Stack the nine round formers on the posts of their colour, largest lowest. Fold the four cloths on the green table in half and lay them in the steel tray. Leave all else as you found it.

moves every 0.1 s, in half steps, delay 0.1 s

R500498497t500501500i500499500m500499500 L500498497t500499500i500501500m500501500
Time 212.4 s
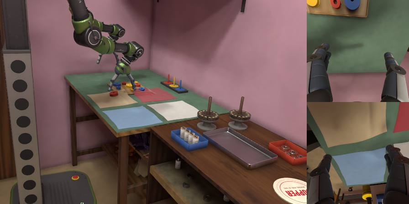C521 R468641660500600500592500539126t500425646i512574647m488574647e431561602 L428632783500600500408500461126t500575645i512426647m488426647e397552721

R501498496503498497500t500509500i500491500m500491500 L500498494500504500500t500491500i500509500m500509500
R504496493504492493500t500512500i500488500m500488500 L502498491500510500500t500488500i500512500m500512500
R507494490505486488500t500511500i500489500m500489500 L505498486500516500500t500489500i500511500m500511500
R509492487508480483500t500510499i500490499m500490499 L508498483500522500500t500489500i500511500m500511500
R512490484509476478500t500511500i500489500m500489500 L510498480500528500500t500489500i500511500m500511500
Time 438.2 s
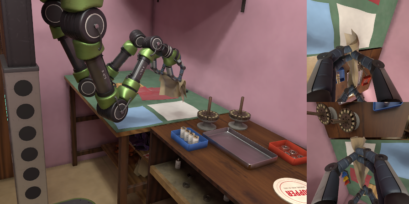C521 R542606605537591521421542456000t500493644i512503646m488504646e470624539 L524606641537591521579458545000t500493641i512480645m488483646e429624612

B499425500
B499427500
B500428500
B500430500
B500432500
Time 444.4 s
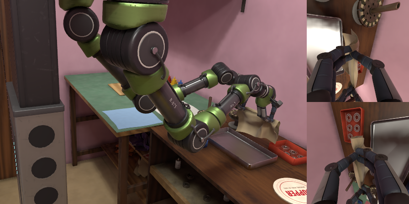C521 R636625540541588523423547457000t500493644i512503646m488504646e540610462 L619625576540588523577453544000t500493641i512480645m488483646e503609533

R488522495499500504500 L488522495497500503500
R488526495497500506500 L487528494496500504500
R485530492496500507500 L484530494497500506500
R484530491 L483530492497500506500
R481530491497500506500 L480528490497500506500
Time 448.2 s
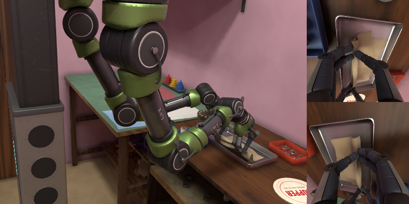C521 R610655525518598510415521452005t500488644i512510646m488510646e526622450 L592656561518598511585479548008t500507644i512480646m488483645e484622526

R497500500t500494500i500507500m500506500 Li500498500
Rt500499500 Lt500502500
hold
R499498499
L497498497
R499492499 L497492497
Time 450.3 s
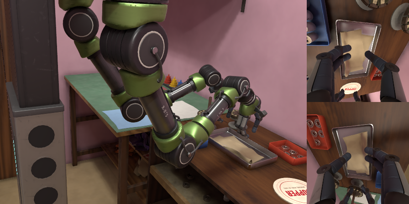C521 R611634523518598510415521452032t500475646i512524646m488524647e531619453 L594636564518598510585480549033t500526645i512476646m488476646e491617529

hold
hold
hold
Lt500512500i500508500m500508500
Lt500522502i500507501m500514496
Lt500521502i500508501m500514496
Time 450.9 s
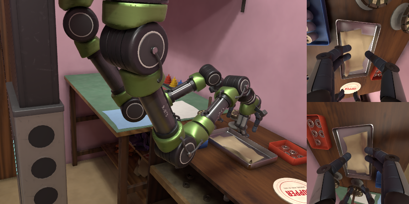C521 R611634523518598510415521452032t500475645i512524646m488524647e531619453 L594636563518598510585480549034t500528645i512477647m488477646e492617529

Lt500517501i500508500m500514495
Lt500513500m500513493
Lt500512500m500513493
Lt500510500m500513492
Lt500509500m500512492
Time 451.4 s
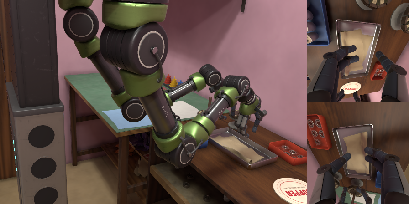C521 R611634523518598510415521452032t500475646i512524646m488524647e531619453 L594636563518598510585480549045t500555647i512488647m488499638e492617529

Lt500509500m500511492
Lt500509499m500509492
Lt500509498m500506493
Lt500509498m500504495
Lt500509498m500502495
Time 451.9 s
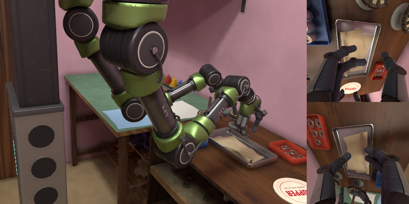C521 R611634523518598510415521452032t500475645i512524646m488524647e531619453 L594636563518598510585480549051t500569647i512489647m488514627e492617529

L497498500t500507498m500502495
L499504504503500497500m500502495
L500510508503500494500m500501497
L502522513507500490500
L505530518508500488500
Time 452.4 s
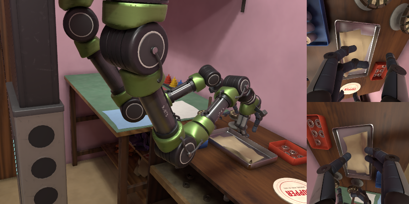C521 R611634523518598510415521452032t500475645i512524646m488524647e531619453 L595637564519598511585478548059t500579644i512489647m488517620e491618529

L505536521511502485500
L507536525510502482500
L506540524510500482500
L507540522510500482500
L505544518508500485500
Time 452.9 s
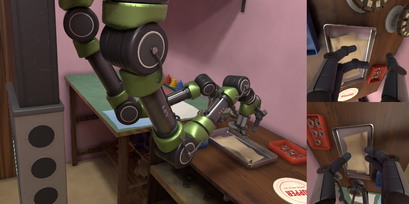C521 R611634523518598510415521452032t500475645i512524646m488524647e531619453 L597644569529594517582466546059t500579644i512489647m488517619e485621528

L505544515506500487500
L503546511
L503546508
L503542505
L502536504501500499500
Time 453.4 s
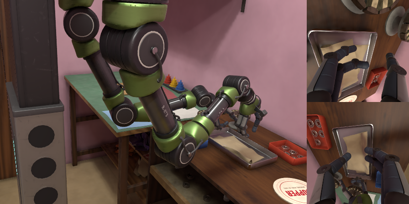C521 R611634523518598510415521452032t500475646i512524646m488524647e531619453 L598654573537591521579458545059t500579644i512489647m488517619e482623528

L500526500
L500518500
hold
hold
hold
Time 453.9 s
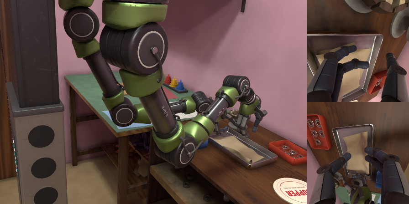C521 R611634523518598510415521452032t500475646i512524646m488524647e531619453 L599660573537590521579457544059t500579644i512489647m488517619e481623528

hold
L499502499
L497508500
L497512500
L499510499
L499506499
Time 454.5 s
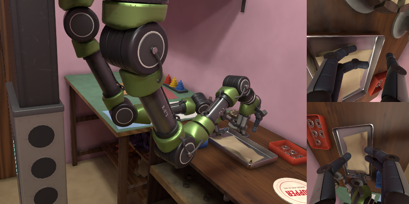C521 R611634523518598510415521452032t500475646i512524646m488524647e531619453 L599662573537590521579457544059t500579644i512489647m488517619e481623528

L500504497
L500502500
L500502500
L501502501
L506502503
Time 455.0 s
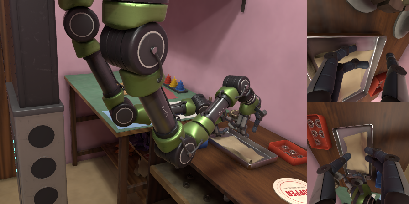C521 R611634523518598510415521452032t500475646i512524646m488524647e531619453 L599663573537590521579457544059t500579644i512489647m488517619e481623528

L509504505
L513504506
L516504509
L516500509
L516498509
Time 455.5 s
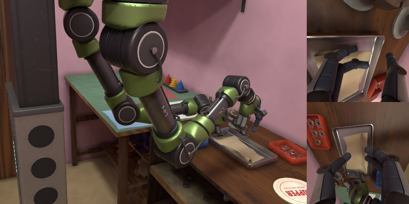C521 R611634523518598510415521452032t500475646i512524646m488524647e531619453 L602663575537590521579457544058t500579644i512491646m488517619e484621529

L515496508
L515496508
L515496508
L516494509
L516496509
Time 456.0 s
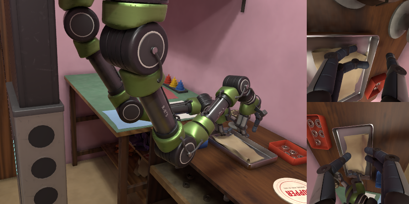C521 R611634523518598510415521452032t500475645i512524646m488524647e531619453 L605663577537591521579458544059t500579644i512490646m488517619e488619531

L518498510
L519500509
L519500509
L517502508
L516502509
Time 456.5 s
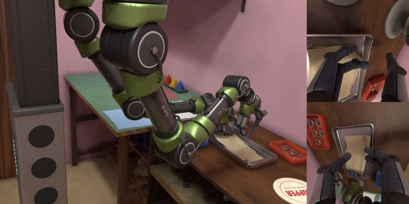C521 R611634523518598510415521452032t500475646i512524646m488524647e531619453 L609663579537591521579457544059t500579644i512490646m488517619e492617532

L513502506
L509502505
hold
hold
hold
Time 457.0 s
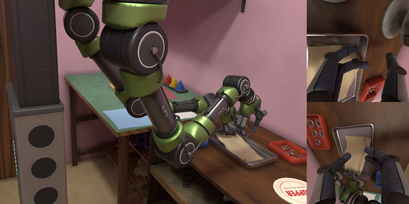C521 R611634523518598510415521452032t500475645i512524646m488524647e531619453 L612663580537590521579457544058t500579644i512491646m488517619e495614533

hold
L494500497
L491502495
L485502492
L482504490
L480506490
L479506487
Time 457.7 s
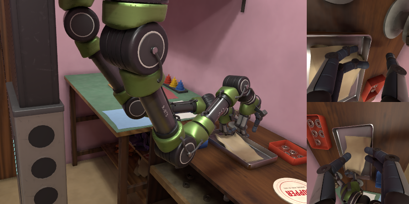C521 R611634523518598510415521452032t500475645i512524646m488524647e531619453 L610664579537590521579457544057t500579644i512493645m488517619e493616533

L478508488
L479508487
L478508488
L477508487
L477510487
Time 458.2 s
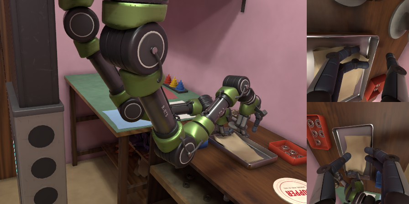C521 R611634523518598510415521452032t500475645i512524646m488524647e531619453 L606665577537590521579457544056t500579644i512496643m488517619e489618531

L478510486
L478512486
L479510487
L480512490
L484510491
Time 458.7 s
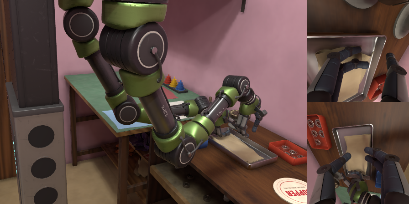C521 R611634523518598510415521452032t500475645i512524646m488524647e531619453 L602665574537590521579457544054t500579644i512500642m488517619e485621529

hold
hold
hold
R500502506503500503500t500504500i500496500m500496500
R501506514506500503500t500505500m500495500
R503512524510500504500t500505500i500496500m500495500
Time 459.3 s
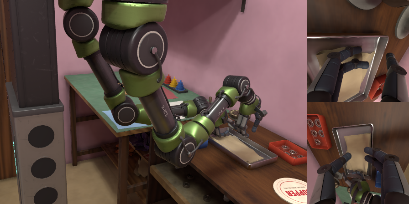C521 R611634524517598511415521452029t500477646i512522646m488523647e531619453 L601665574537590522579457544053t500579644i512501641m488517619e483622529

R505516534512500505500t500505500i500496500m500495500
R505520542515502508500t500505500i500496500m500495500
R505522548519502509500t500505500i500496500m500495500
R506526551519502509500t500505500i500496500m500495500
R506526551520502507500t500505500i500496500m500495500
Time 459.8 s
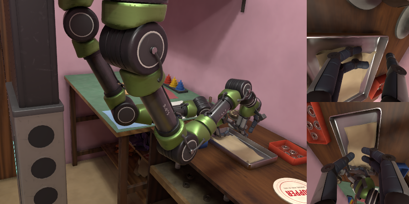C521 R613638532513597521413521455014t500484646i512516646m488515647e533617455 L601665574537590522579457544053t500579644i512501641m488517619e483622529

R506526551519502509500t500505500i500496500m500495500
R506526551520500510500t500505500i500495500m500495500
R506526551520500510500t500505500i500495500m500495500
R507526549522502509500t500505500i500495500m500495500
R507528549520502507500t500504500i500495500m500495500
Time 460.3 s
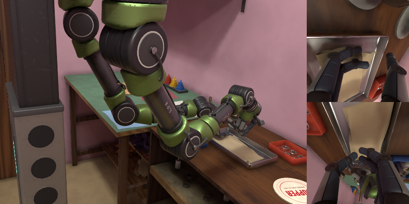C521 R614644544506594534412521458000t500492646i512510647m488508647e535615458 L601665574537590522579457544053t500579644i512501641m488517619e483622529

R507532546520502507500i500495500
R505538542516500506500t500503499i500498499m500498499
R503542538512500505500t500509496i500494498m500493497
R502548531t500514493i500491496m500489495
R500548524t500520489i500485493m500484492
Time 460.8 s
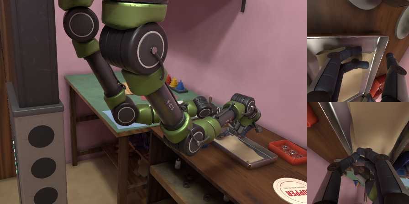C521 R615652554502589545410521461000t500497645i512505646m488504646e538612460 L601665574537590522579457544053t500579644i512501641m488517619e483622529

R500542518t500515492i500489495m500487494
R499536513t500511494i500491496m500489495
R500526508t500509495i500493497m500491496
R500518506
Ri500492496
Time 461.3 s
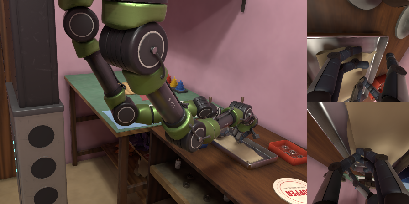C521 R616660557501589546410521462000t500498644i512504646m488503646e539610463 L601665574537590522579457544053t500579644i512501641m488517619e483622529

Rm500490495
hold
Rt500510494
Rt500511494
Ri500491496m500489495
Rt500513493i500490495m500488494
R499500499t500512493
Ri500491495
R499502501i500490495
R499504501t500513492m500488494
R500504503t500514492i500489495m500487494
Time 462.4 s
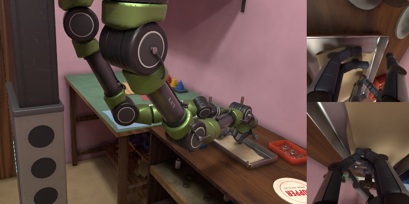C521 R616661558502589546410521462000t500499644i512503645m488503646e539610463 L601665574537590522579457544053t500579644i512501641m488517619e483622529

R499504501
R499504501t500514492i500489494m500487493
R499504501t500513493i500489495m500488494
R499504501t500517490i500487493m500485492
hold
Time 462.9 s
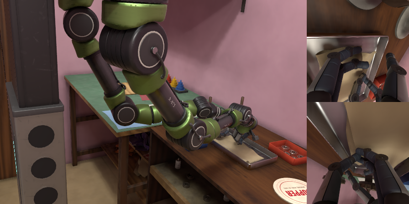C521 R616662558502589546410521462000t500499643i512503645m488502646e539610464 L601665574537590522579457544053t500579644i512501641m488517619e483622529

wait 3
R499500501
R499502501
hold
hold
R499502499i500488494
hold
R500504500
hold
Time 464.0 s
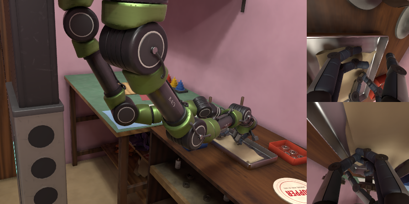C521 R616663559502589546410521462000t500500643i512503645m488502646e539609464 L601665574537590522579457544053t500579644i512501641m488517619e483622529

hold
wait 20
L500506500
L504504501
L507502504
L510500507
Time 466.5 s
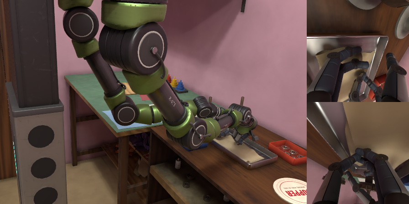C521 R616663559502589546410521462000t500500643i512503645m488502646e540609464 L601665574537590521579457544054t500579644i512500642m488517619e484622529

R497504500 L515500508
L517500508
L519500509
L517500508
L516500509
